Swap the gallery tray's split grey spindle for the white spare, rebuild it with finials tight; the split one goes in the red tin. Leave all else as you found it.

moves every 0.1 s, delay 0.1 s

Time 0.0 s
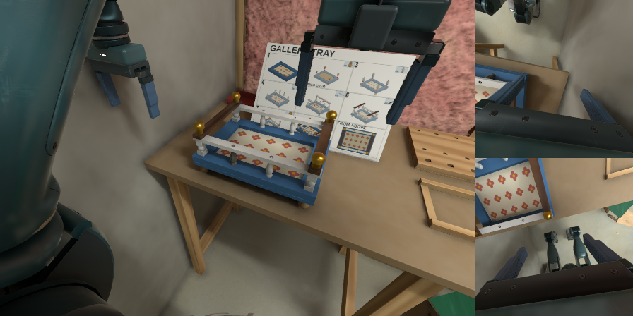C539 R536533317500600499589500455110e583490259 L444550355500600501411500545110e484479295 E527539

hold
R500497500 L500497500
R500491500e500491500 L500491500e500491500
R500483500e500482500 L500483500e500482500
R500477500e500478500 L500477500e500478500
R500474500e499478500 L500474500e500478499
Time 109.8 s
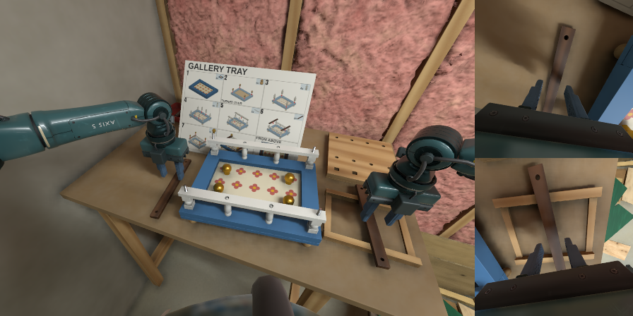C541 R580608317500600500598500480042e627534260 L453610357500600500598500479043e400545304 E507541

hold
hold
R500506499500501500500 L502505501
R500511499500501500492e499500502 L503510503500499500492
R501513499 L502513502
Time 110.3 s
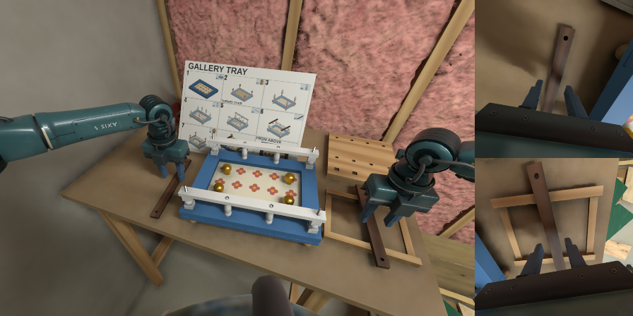C541 R580610317500600500598500479042e626535260 L454612358500600500598500479040e401546305 E507541

R500513500 L500513501
R500510500 L500509500
R500505500 L500505500
hold
hold
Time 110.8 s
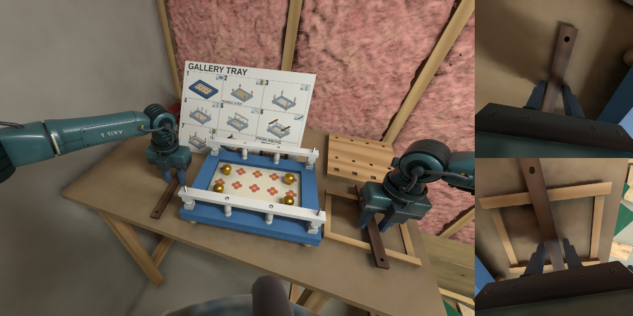C541 R580615317500600500598500479034e626536261 L454617358500600500598500479035e402548305 E507541

R500500500500500500479 L500500500500500500479
hold
hold
hold
hold
hold
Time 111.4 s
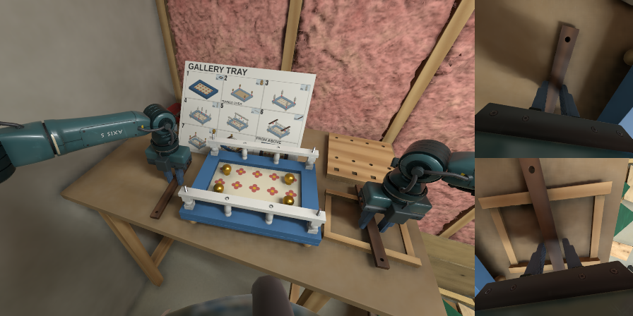C541 R580615317500600500598500479025e626536261 L454617358500600500598500479023e401548305 E507541

hold
hold
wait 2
R498488501 L501488500
R494475502 L504476499
R485465505 L510465498
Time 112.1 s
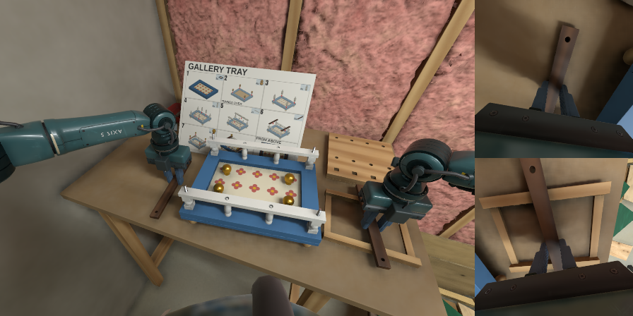C541 R580613317500600500598500479023e626536261 L454615358500600500598500479023e401547305 E507541

R476462508 L515460496
R471462510 L519458495
R468463511 L522458494
R466465511e479479525 L524460494
R465467512e477479525 L525461494500501500500
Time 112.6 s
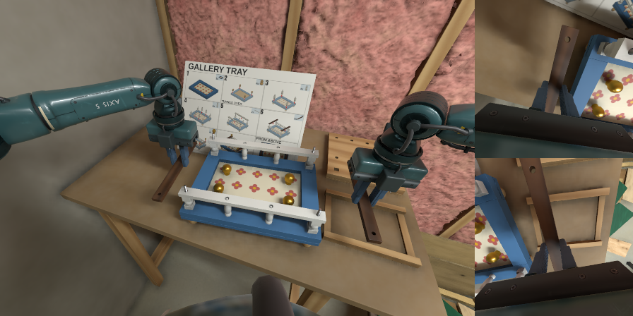C541 R567593321500600500598500479023e621528269 L463593355500600500598500479023e404539307 E507541

R463469512500499500500 L526463493
R463473512 L527468493500500499500
R468483511 L522480495
R475494509500500500500 L516493496
R486506505 L509505498
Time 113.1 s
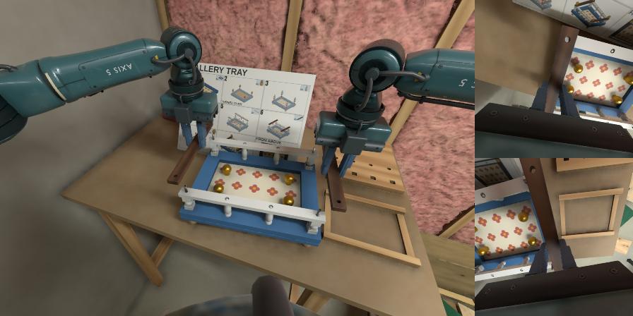C541 R546578328501600500598499479023e605520284 L477576351501600500598499479023e413531312 E507541

R495513501 L503512499
R500511500 L500511500
R500505500 L500505500
R500502500 L500502500
hold
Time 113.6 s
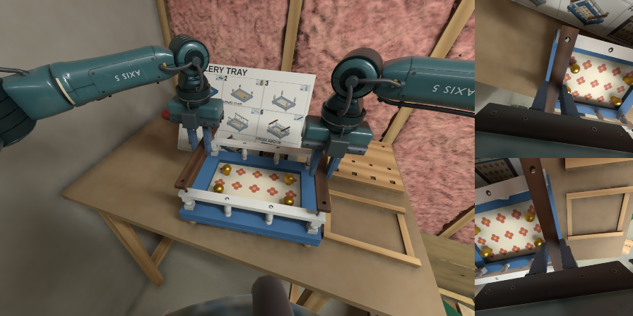C541 R544582329501600500598499479023e605522285 L479579351501600500598499479023e414533312 E507541

R500501500 L500501500
hold
hold
hold
R500501500 L500501501
R500502499 L500503502
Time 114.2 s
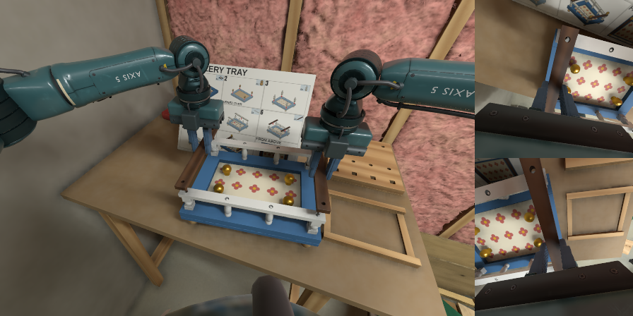C541 R544582329501600500598499479023e605522285 L478580351501600500598499479023e414533312 E507541

R500504499500501500500 L501504503501499500500
R500504500 L501504502
R500504500 L500504501
R499504500 L500505500
R500505500 L500505500
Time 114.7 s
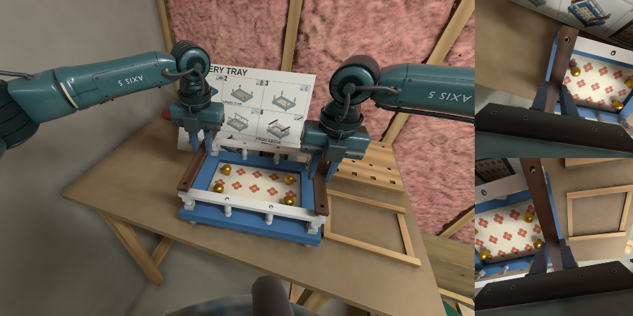C541 R544585329501600500598499478023e605523285 L479582352501600501598499479023e414534312 E507541

R500505500 L500505500
R500504500 L500504500
R500504500 L500504500
R500504500 L500505500
R500504500 L500505500
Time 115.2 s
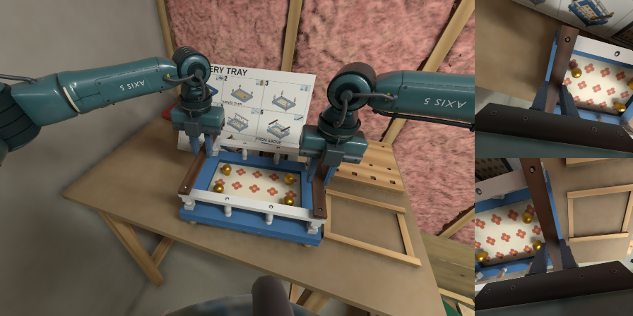C541 R544587329501600500598499479023e605524285 L479585352501600501598499479023e414535312 E507541

R500504500 L500505500
R500504500 L500505500
R500504500 L500504500
hold
R500499500 L500500500500500500500
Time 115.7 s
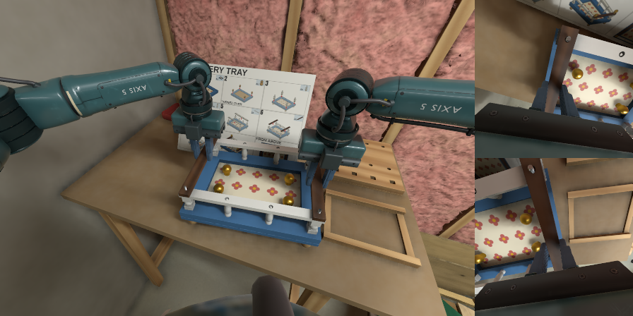C541 R544589329501600500598499479023e605525285 L479587352501600501598499480023e414536312 E507541

hold
hold
R500500500
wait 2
R500500500500500500510 L500500500500500500510
R500500500500500500509 L500500500500500500509
hold
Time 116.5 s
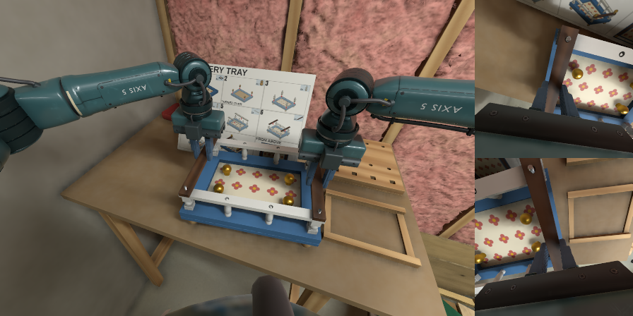C541 R544589329501600500598499479032e605525285 L479587352501600501598499479031e414536312 E507541

hold
R500499500 L500499500
R499489501 L501489500
R497478504500500500506 L503479501500500500506
R490479515 L513480503
R482490528 L525489505500501500500
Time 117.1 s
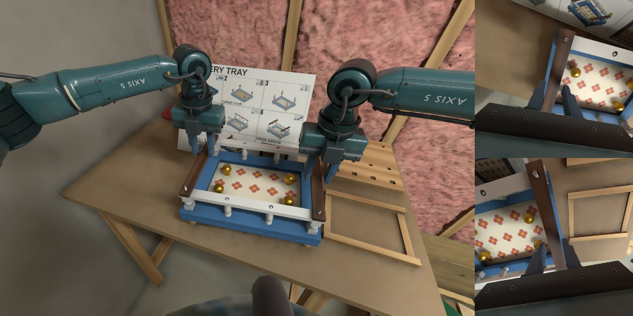C541 R543583331501600500598499478038e602522287 L480581353501600501598499480038e417533313 E507541

R479508533499500500500 L530508507
R481524531 L529526506
R488530520 L519530503
R495528508 L507525501
R499517502 L501515500
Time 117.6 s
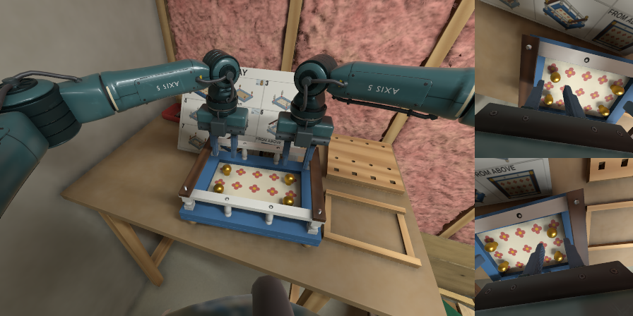C541 R534589344501600498598499479038e590527295 L493588355500600500598500479038e427537316 E507541

R500507500 L500507500
R500502500
hold
R500501500
hold
L500500500
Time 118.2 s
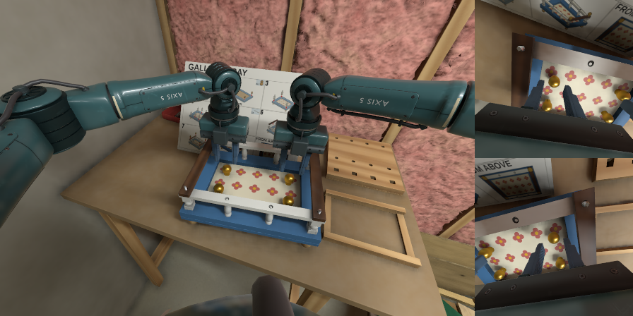C541 R534594345501600499598499479038e590529295 L493592355501600501598499479038e427539316 E507541

hold
R500501500500499500500 L500501500
R501507501 L500508499
R501516501 L501516498501500499500
R500521501 L501520498
R500521501 L501521499500500500500
R500515500 L501515500
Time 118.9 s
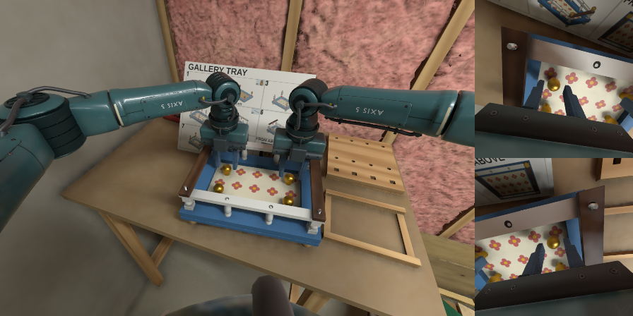C541 R534600345501600499598499480038e590532296 L493598354502600501598499479038e427542316 E507541

R500508500 L501508500
L500503500
hold
R500500500
R500500500500500500479 L500500500500500500479
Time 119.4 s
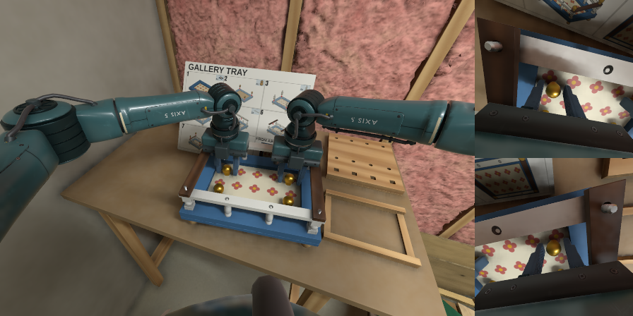C541 R534605345501600499598499480038e589535296 L494603354501600501598499479038e427544316 E507541

hold
hold
hold
hold
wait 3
R500488500 L499487500
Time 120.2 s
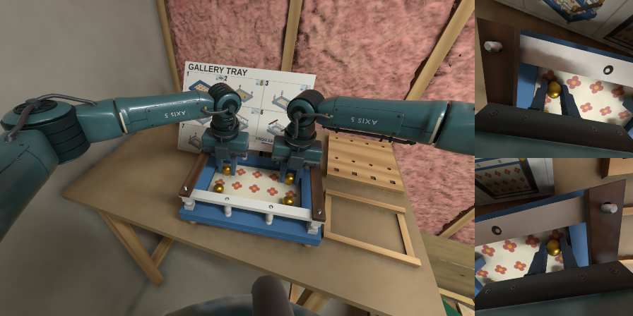C541 R534605345501600499598499480025e589535296 L494603354501600501598499479025e427544316 E507541

R501474500e503484497 L499473501
R503463502e503479496 L498462503500497500500
R507458505e502479496 L496459507500495500500
R513459510 L491459515500494500500
R519462514 L487462522499492500500
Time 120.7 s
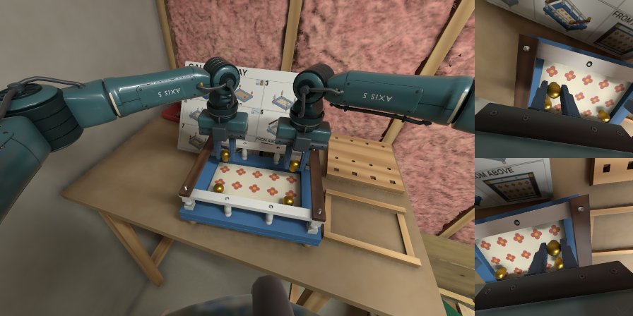C541 R536587347500600500598500480025e591525294 L492585357502600502599499484025e427535316 E507541

R524466518500500501500 L485466527499491500500
R526472520 L484473529500491500500
R522487517 L486486525501491501500
R516500513 L489500519501492501500
R509510507 L494510511500495500500
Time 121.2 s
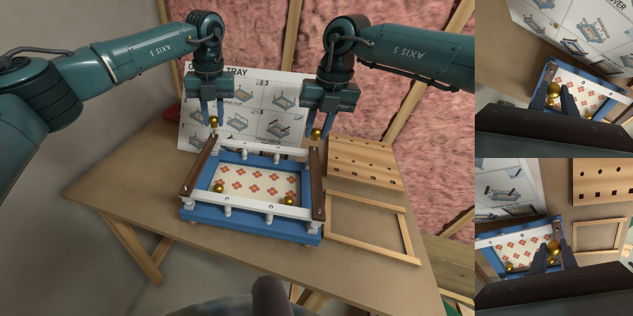C541 R548574356499600499598501480025e591522294 L484572371501600501600499501025e432529317 E507541

R503514502 L498515504500498500500
R501511500 L500512500
R500506500 L500506500
hold
R500501500 L500501500
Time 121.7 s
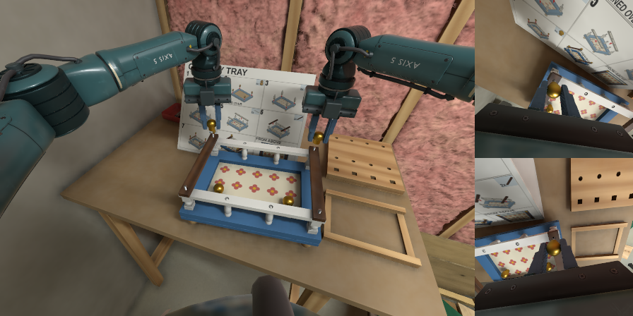C541 R550579357500600499598500479025e591524294 L483577373501600501600499504025e432531317 E507541

R500501500
hold
hold
R500500500
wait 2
R500501500 L500501500
R500503501 L501503500
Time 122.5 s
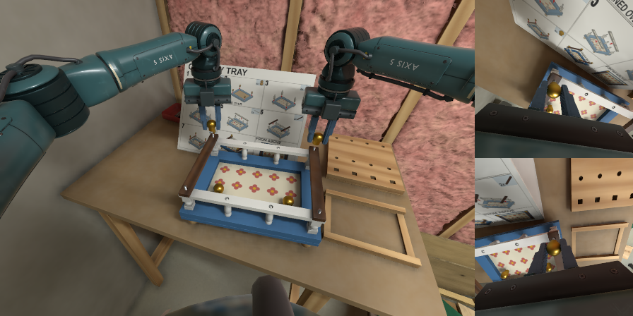C541 R550579357500600499598500479025e591524294 L483577373501600501600499504025e432532317 E507541

R500504501500500499500 L501505500
R500504500 L501505500
R500504500 L501505499
R501505500 L500505499
R500505500 L500505500
